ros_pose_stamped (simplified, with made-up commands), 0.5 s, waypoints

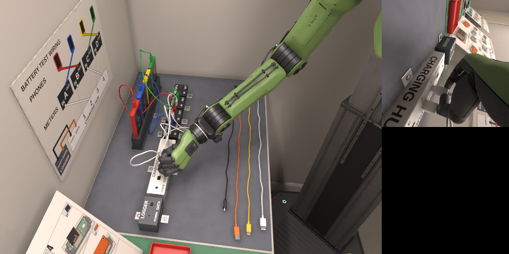R 508 -363 62, 60 -64 -49, 73 68 -1, 5, tips 18 32 107, 18 58 109, 6 45 62, -10 43 55. Base. Camera 799 138 824, -44 -53 -73, -77 64 0
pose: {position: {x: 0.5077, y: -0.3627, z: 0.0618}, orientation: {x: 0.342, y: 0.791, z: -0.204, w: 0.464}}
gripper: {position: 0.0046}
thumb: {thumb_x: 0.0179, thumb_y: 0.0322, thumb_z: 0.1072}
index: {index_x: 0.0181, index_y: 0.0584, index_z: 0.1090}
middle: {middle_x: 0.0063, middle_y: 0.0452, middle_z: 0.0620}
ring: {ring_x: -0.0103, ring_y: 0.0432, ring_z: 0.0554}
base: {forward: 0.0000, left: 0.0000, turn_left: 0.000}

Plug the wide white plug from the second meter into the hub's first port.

pose: {position: {x: 0.5051, y: -0.3624, z: 0.0603}, orientation: {x: 0.342, y: 0.791, z: -0.205, w: 0.465}}
gripper: {position: 0.0000}
thumb: {thumb_x: 0.0189, thumb_y: 0.0437, thumb_z: 0.1011}
index: {index_x: 0.0210, index_y: 0.0468, index_z: 0.1022}
middle: {middle_x: 0.0063, middle_y: 0.0451, middle_z: 0.0615}
ring: {ring_x: -0.0103, ring_y: 0.0424, ring_z: 0.0562}
base: {forward: 0.0001, left: 0.0000, turn_left: 0.000}
